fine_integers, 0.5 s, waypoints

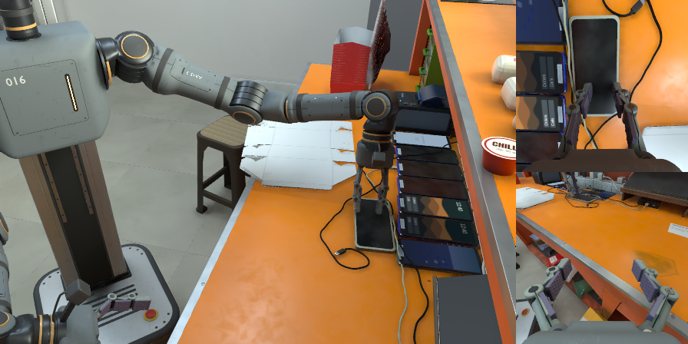R 638 43 51, 12 92 -37, 99 -13 0, 100. L 546 584 30, 24 -19 -95, -63 -78 0, 36. Camera 1100 -25 650, -72 41 -56, 50 87 0
63763,4323,5136,-15949,-14012,-10815,9994,54582,58369,3012,28337,-10046,4536,3634

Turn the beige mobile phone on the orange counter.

63845,4464,5063,-15958,-14017,-10804,9994,52863,55843,2543,29463,-7253,4598,3510
